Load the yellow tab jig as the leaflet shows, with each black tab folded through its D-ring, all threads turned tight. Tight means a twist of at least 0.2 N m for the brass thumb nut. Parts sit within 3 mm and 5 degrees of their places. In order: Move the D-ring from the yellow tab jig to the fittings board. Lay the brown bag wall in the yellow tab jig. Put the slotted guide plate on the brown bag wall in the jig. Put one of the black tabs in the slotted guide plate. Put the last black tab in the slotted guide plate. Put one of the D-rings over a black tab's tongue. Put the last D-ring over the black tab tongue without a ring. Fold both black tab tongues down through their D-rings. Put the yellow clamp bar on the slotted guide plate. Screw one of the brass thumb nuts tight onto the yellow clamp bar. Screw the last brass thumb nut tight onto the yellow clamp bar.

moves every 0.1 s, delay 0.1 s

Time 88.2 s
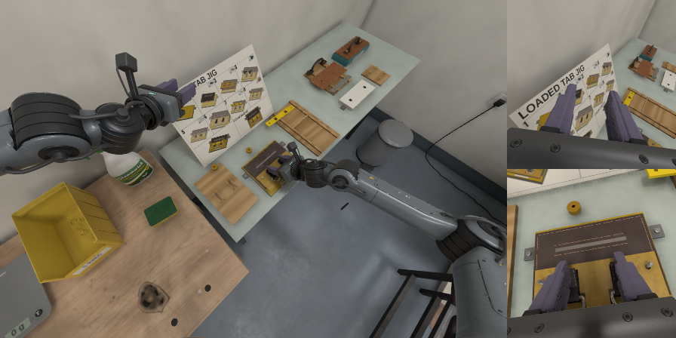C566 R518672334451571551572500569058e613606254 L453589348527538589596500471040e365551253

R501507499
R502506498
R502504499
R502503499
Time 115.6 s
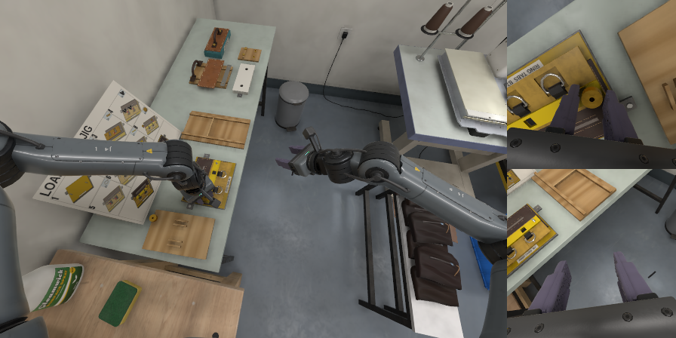C566 R524644327451571551572500569058e622593252 L453673299500600500430500429033e396559282

L500500500500442500500
Re500500500 L500500500500442499500e494509497
L500500500500442499500
L500500500500443500500
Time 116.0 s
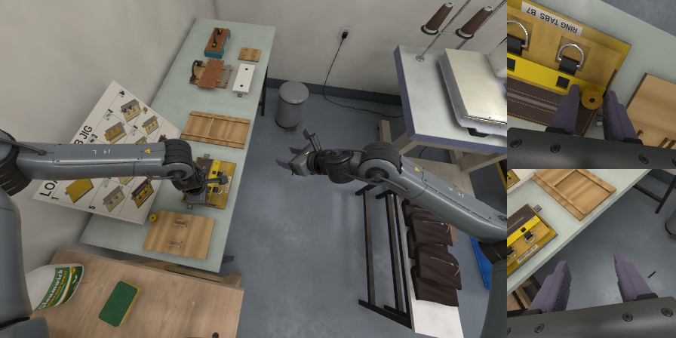C566 R524644327451571551572500569058e622593252 L453673298500600500512500401033e393565281

L500500500500443500500
L500500500500442500500
L500500500500442500500e497507498
L500500500500442500500
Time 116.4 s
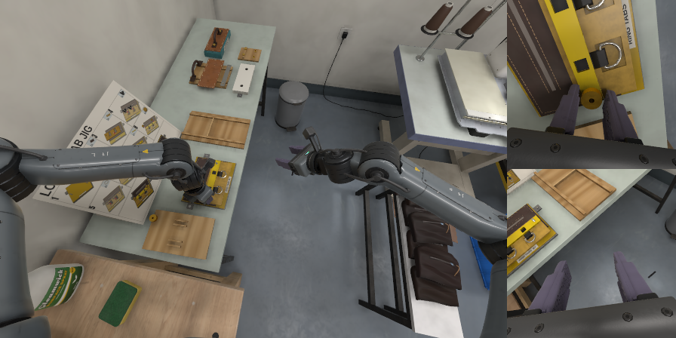C566 R524644327451571551572500569058e622593252 L453673298500600500584500446033e390570279

L501500500500442500500
L500501500499442500500
L500500500500442500500e498508498
L500500500500442500500
